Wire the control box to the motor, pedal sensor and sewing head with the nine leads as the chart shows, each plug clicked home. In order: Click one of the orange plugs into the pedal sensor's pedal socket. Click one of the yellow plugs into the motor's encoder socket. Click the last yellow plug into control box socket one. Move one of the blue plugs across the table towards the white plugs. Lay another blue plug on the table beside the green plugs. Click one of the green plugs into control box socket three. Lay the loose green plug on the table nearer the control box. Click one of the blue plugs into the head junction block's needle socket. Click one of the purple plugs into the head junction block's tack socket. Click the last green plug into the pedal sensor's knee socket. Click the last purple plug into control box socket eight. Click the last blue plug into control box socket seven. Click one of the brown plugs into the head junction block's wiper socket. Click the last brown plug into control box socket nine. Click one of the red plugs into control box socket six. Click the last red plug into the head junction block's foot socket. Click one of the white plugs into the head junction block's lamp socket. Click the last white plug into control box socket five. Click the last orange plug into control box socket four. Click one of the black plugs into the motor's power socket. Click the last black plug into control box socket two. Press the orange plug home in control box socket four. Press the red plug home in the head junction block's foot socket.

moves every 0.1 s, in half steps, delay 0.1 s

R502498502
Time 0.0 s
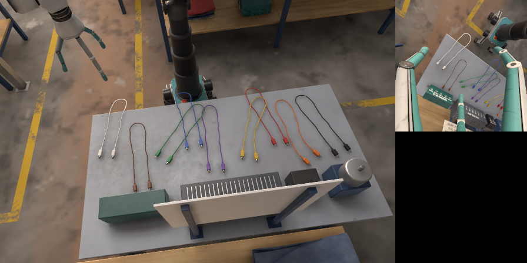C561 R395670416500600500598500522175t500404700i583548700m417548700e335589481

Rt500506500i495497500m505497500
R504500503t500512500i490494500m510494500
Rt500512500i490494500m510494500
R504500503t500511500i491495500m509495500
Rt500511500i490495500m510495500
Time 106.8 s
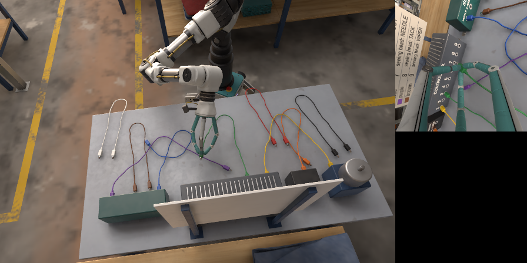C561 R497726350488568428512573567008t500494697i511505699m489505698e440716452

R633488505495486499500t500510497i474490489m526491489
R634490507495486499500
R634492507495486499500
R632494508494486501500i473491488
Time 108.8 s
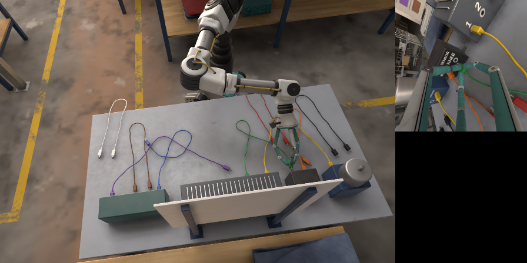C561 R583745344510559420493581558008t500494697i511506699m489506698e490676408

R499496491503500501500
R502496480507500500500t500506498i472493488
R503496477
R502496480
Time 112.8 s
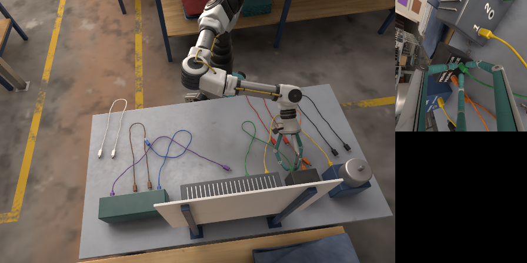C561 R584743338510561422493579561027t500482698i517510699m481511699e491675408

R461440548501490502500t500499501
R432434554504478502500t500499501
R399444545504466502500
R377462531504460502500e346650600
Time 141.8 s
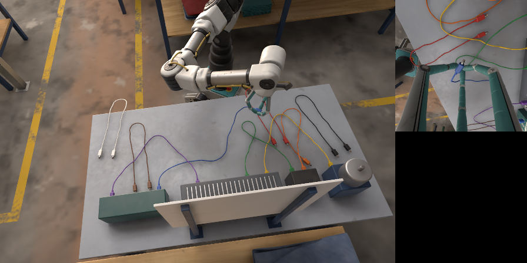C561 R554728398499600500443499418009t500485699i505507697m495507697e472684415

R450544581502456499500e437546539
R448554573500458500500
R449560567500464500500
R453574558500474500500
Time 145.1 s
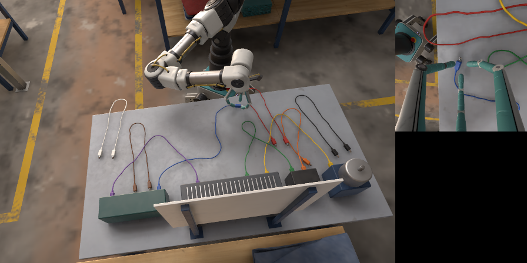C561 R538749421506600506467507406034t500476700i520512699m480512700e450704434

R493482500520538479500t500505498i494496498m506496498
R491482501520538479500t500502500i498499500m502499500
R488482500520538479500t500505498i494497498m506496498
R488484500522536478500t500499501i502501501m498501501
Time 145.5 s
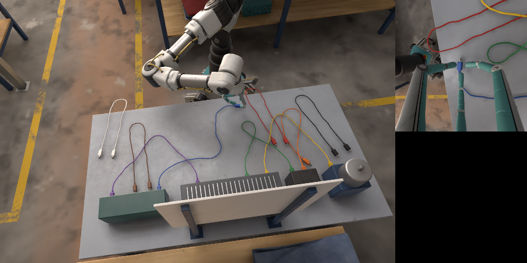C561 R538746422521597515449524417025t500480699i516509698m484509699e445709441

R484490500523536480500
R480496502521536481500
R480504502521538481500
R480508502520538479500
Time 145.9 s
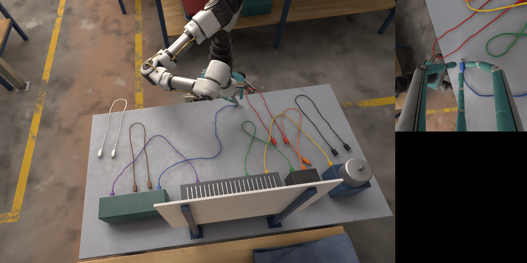C561 R536744422537591521437541434028t500480700i517510699m483510699e442717450

R481512504520536479500
R483514503520536479500
R486516504520536479500
R486516504520536479500
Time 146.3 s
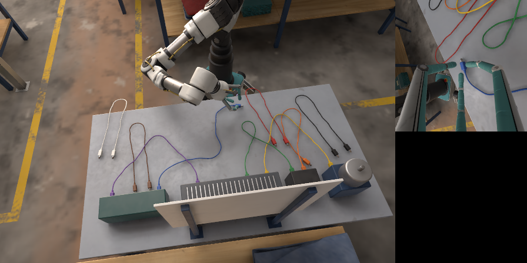C561 R534746422552582522430556456028t500480700i518510699m482510699e439725462

R486518504519536482500
R486518504518532483500
R490512503512522488500
hold
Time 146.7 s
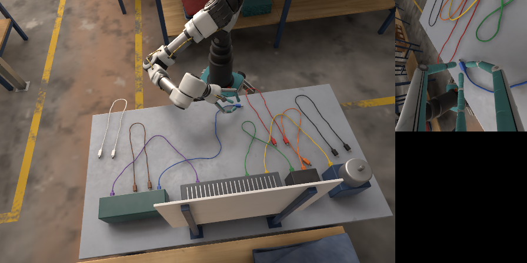C561 R533749422566573518430568478028t500480700i518510699m482510699e438733475

hold
hold
R505500509500512500500
R512502512500524500500e495508538
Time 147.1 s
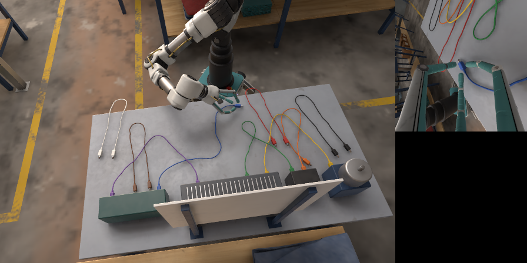C561 R532749422569571517431571483028t500480700i518510699m482510699e438735478

R515504517500532500500
R516506516500534500500
R516512516500532500500
R515518514498526501500t500503500i498499500m502499500
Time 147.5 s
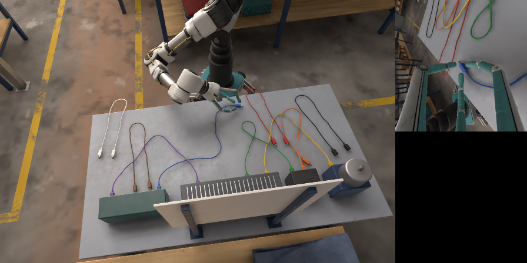C561 R535750423570571506429571495028t500480700i518510699m482510699e437737486

R512526509498516501500t500505500i496498500m504498500
R510528506t500505500m504498500
R505522501t500505500i496498500m504498500
Rt500505500i496498500m504498500
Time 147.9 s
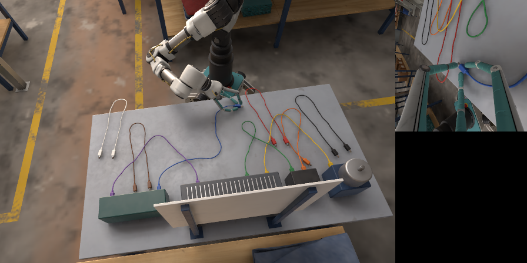C561 R537755424570571497429570503020t500484700i514508699m485508699e438739493

R501502502t500505500i496498500m504498500
R501500502500500500500t500504499i496499499m505499499
Rt500511496i487494495m514494495
Rt500517492i478489490m522489490
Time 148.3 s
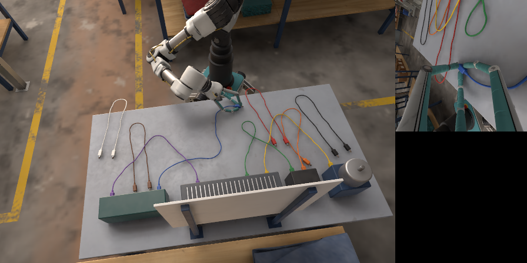C561 R537756424570571497429570503014t500487700i512506699m487506700e439740493

Rt500518492i476488489m524488489
R499496503500500500500
R495480496t500513495i476488489m523490490
R490460487500504500500m524490490
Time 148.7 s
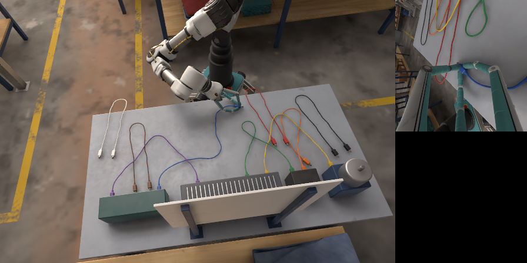C561 R537756424571571497429571503009t500492697i511505699m489504699e439740493

R483442471499518498500t500511497
R476438459498532497500
R468446449495542496500i475488489m525491489
R464458442495546496500
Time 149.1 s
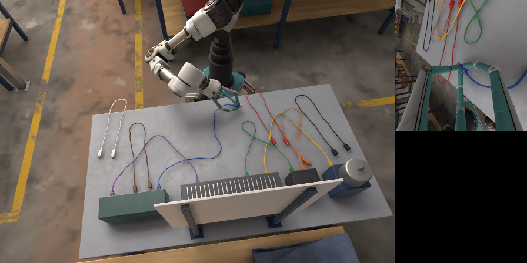C561 R535748419571570490430571509008t500493697i511505699m489504699e437738491

R460472436495548496500
R459482431495548496500
R457490428495548496500t500510496i474489488m525491489
R460496428495548496500
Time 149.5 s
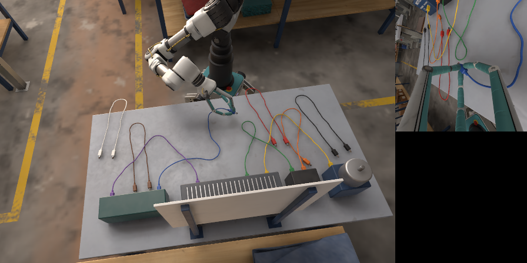C561 R528742406567568469437573526008t500493697i511506699m489505699e437738493

R460498428495548496500
R462498427495548496500t500509497m526492489
R463496425495548496500
R465496425495548496500
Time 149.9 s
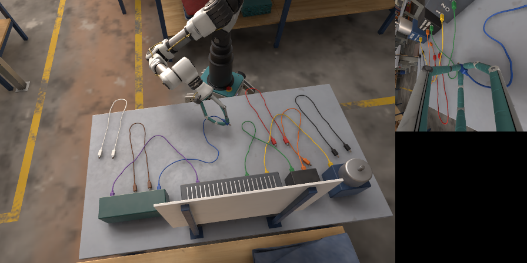C561 R520742392557566450448575541008t500493697i511506699m489505699e438739494

R467496424495548496500i473490488m527492489
R467498424495548496500e518518464
R468498422494548497500e523520456
R469498421494548497500i473491488m527493488
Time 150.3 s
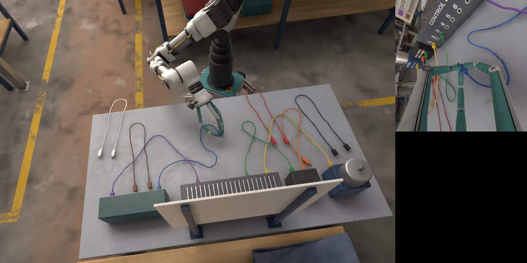C561 R513742377542563435464578551008t500493697i511506699m489505699e440741490

R470496422495548496500
R469498421495548496500
R469498416496544498500t500508498m526494489
R468498410496538498500
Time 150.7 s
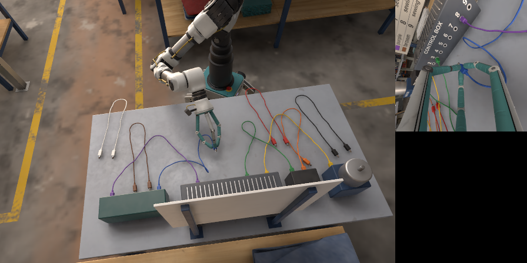C561 R506742362523560423482580557008t500494697i511506699m489506699e444744480

R467502396497524499500
R469506388
R478512399500504500500t500507497i473491488m527493488
R488512421
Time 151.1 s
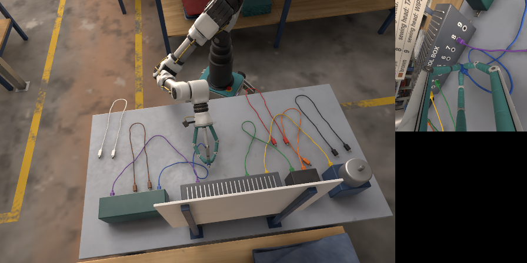C561 R500743344511559420492581558008t500494697i511507699m489506699e449743468

R497506455
R501500481t500506498m527494488
hold
Rt500505499
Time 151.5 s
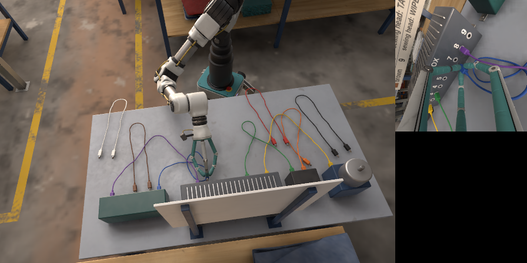C561 R499745333510559420493581559008t500494697i511507699m489506699e450742461

Ri472492488
R498496501
R499496491498498501500
R499498479497496499500
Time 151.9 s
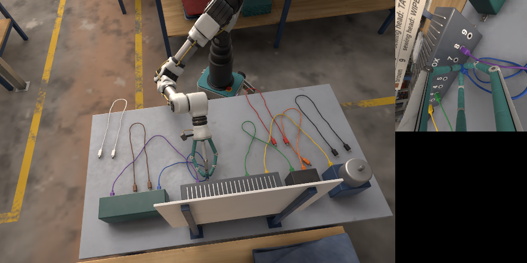C561 R499745333510559420493581558009t500493698i511507699m489506698e451742461

R502498476t500505498
R501498478i472492487
R502496483m528494488
R500496488t500504499
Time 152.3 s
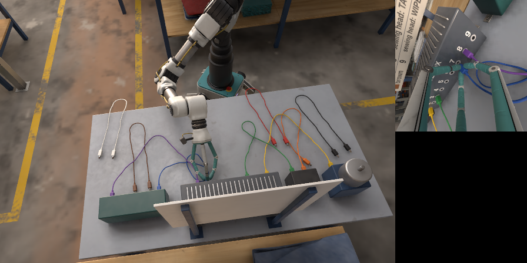C561 R499745329512558419492581557009t500493697i511507699m489506698e451741459

R500496493m528495488
hold
hold
Ri471492487
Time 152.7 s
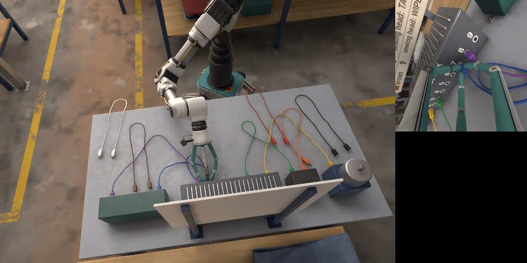C561 R499745328512558420492581558008t500494697i511507698m490507698e452740458

hold
Rt500506498i463487482m534489484
R499496491t500511496i458484477m540486480
R500496484i457484476m541486479
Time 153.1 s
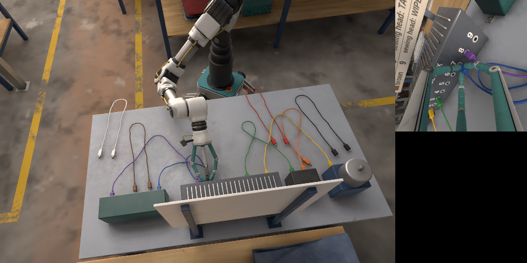C561 R499745328512558420492581558008t500494697i511507698m490507698e452740458

R499496479i459485478m540486479
R496496481i461486480m539487481
R498494485t500520490i466479482m534479482
R501494486
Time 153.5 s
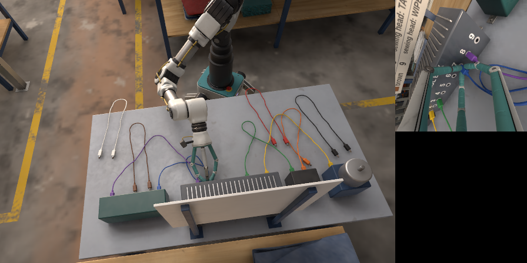C561 R499744326512559420492581558007t500497696i510508698m489508698e452740456

R504496486t500518491
R505500492t500515493
R503502494i466481483
R500502493
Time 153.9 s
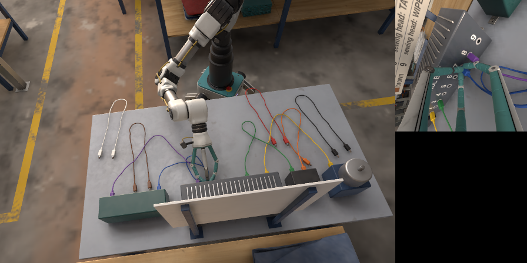C561 R499744325512558420492581558004t500501693i511505698m489506698e452739455

hold
hold
R501502490
R505502488
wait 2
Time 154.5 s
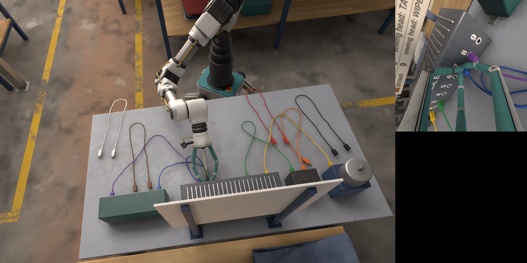C561 R499744325512558420492581558004t500501693i511505698m489505698e452739455

R501500490
R498498489
hold
hold
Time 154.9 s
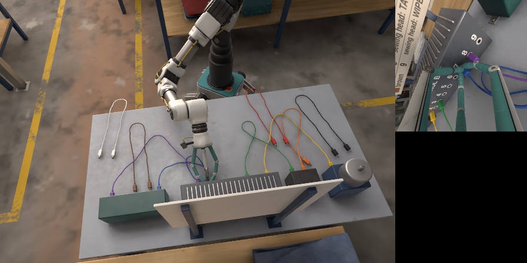C561 R499744325512559420492581558004t500502693i511505698m489505698e452739455

R497502490
R494504490
hold
hold
R499506491
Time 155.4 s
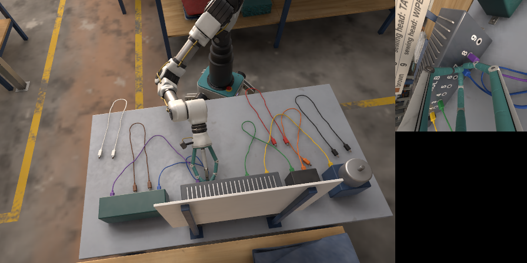C561 R499744325512558420492581558004t500502693i510505698m489505698e452739455

R501508490
hold
R501506490
Rt500513495i466483483
R499502491
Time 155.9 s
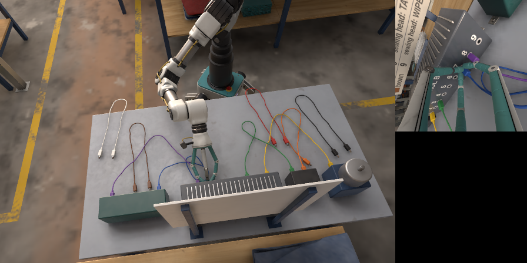C561 R499744325512558420492581558004t500502693i510505698m489505698e453739455

hold
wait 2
R505504488
R509504488
hold
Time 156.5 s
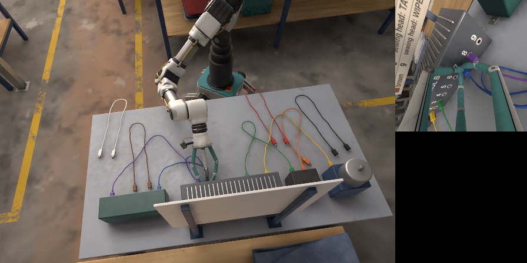C561 R499744325512558420492581558004t500502693i510505698m489505698e453739455

Rm535483482
R501502490
R499500491
R498498492
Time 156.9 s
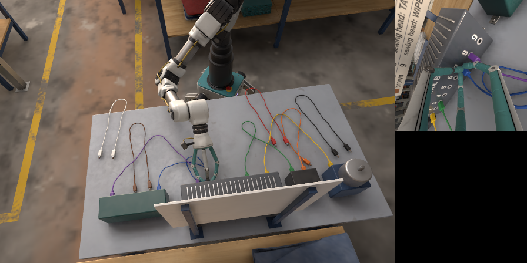C561 R500744324511558420492581558004t500501693i511505698m489505698e453739454

R498500492
R495502491
R492504491
hold
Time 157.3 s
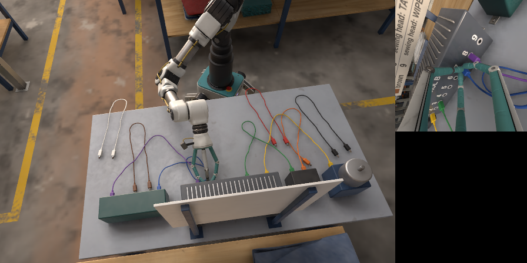C561 R500744324511558420492581558004t500502694i510505698m489505698e453739454

R495506491m536484482
R498508492
R501510490
hold
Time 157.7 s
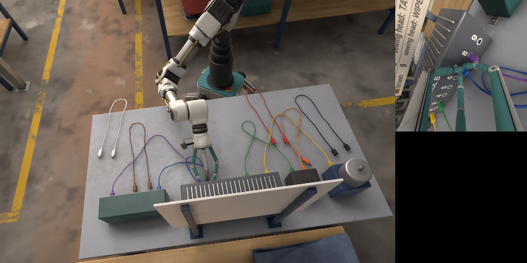C561 R500744324511558419492581558004t500501694i510505698m489505698e453739455

R501508490
R499506491
R499504491
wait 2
R499502503t500511496i469484485m534487485
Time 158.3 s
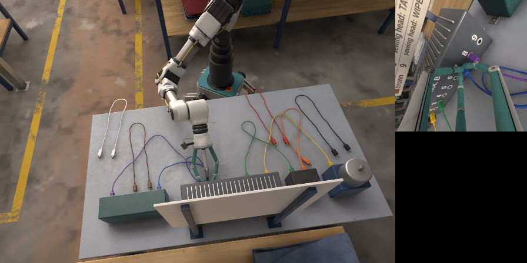C561 R500744324511558419492581558004t500502694i510505698m489505698e453739454

R497500511t500508497i477488490m525490490
R496498514t500503499i492496497m509497497
R496498514t500500499i500501500m500501500
R498496513t500500499i500502500m499501500
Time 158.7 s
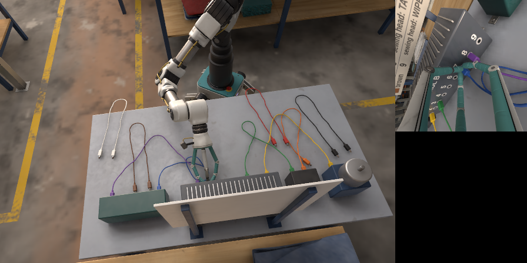C561 R500744324511558419492581557003t500500695i511504698m489504699e452740455

R498496513t500500499i501502499m499502499
Rt500499500i501503500m499502500
R500494507t500492501i504504500m496504500
R499490505t500485504i505505501m495505501
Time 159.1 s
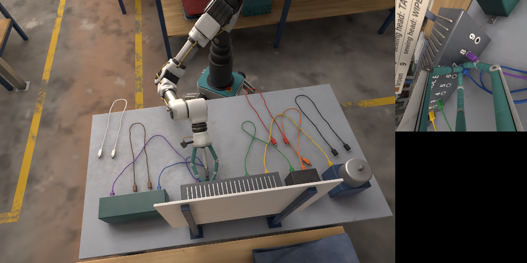C561 R499744326512558419492581557008t500498694i513506698m486506698e452740457

R500484507t500486504
R497474515t500491503i501501501m499501500
R497464527t500496502i500500501
R496450544t500497501m501500500
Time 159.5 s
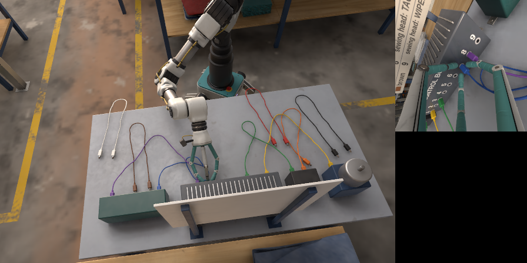C561 R499742327512558419492581557026t500483698i518510699m482510699e452740457

R493442562
R490444578
R490450585
R490462582
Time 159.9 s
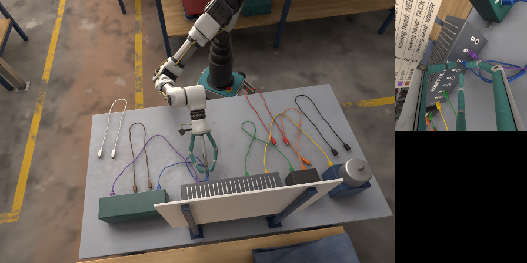C561 R498734336512558419492582557028t500480699i517510700m482510699e449739460

R492472570
R494484545
R497492523
hold
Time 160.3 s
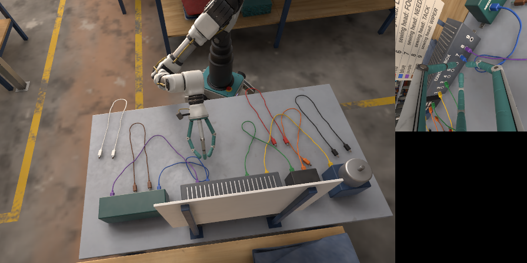C561 R497729348512558419492582557028t500480699i517510700m483510699e447740466

hold
hold
Re491488501
R499496503e478476506
Re461454509
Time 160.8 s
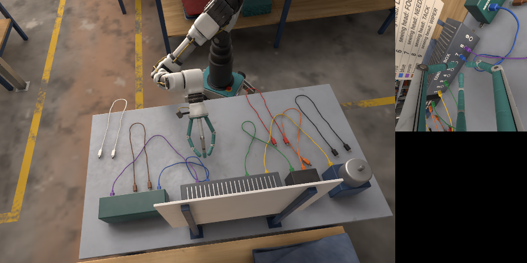C561 R497729349512558419492581557028t500480699i517510700m483510699e446740466

Re455442510
Re453436511
Re455430510
Re456430512
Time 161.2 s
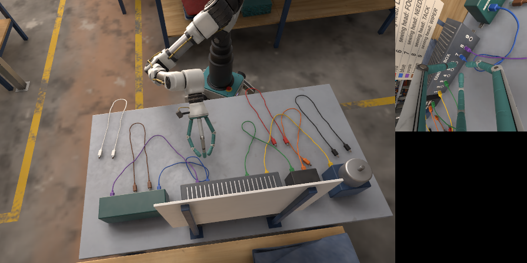C561 R497729349512558419492581557028t500480699i517510700m483510699e439731468

Re466440509
hold
hold
hold
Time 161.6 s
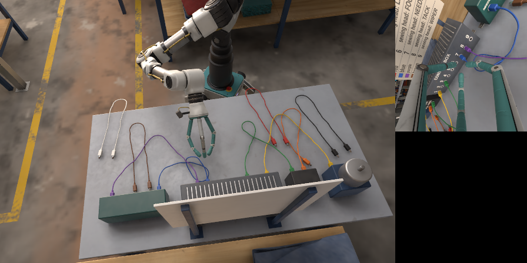C561 R497729349512558419492581557028t500480699i517510700m483510699e433721470

hold
R476498498
R452498493
R417498486501500502500e504526526
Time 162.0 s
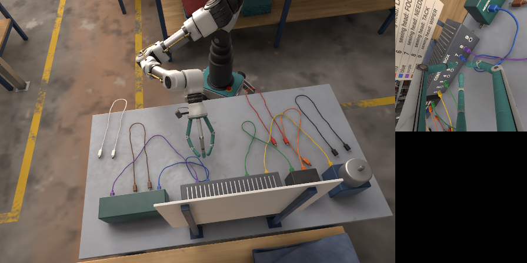C561 R495729348512558419492581558028t500480699i517510700m483510699e433720470

R397496482503498501500e504524526
R380498478505496501500e500516523
R373498477507496500500
R370498477508496502500
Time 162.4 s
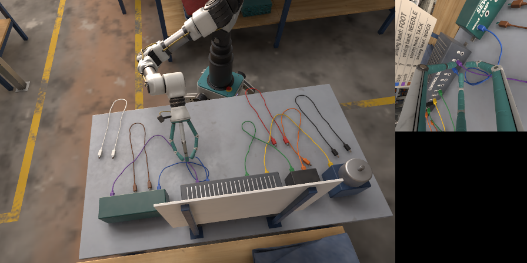C561 R477729345513560421490580559028t500480699i517510700m483510699e433723475

R370496477508496502500
R370496477506496503500
R372496476506496503500
R372498476506498503500
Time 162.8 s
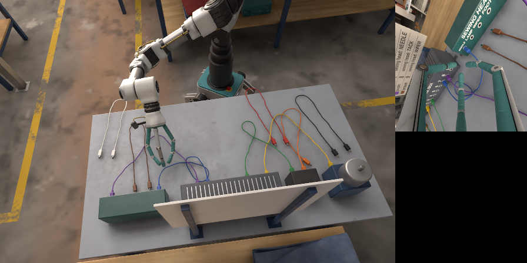C561 R454729341514564425488576563028t500480699i517510700m483510699e431720476

R374500475508498502500
R375514474508498502500
R385532470508496502500
R408562470
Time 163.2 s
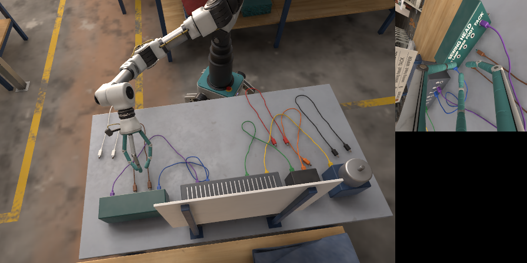C561 R432731336515568429486573567028t500480699i517510700m483510699e430715472

R436582470504498502500e523516456
R466584478504500502500e525526467
R486570485
R499542491
